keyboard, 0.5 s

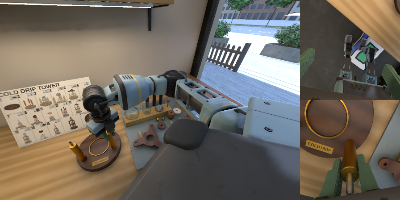R -181 421 280, 0 100 0, 56 0 83, 24. L -278 153 -61, 0 100 0, 64 0 77, 110. Base. Head -50 38. Camera 557, 0 62 79, 100 0 0

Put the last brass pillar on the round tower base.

R> f5 e2 x9
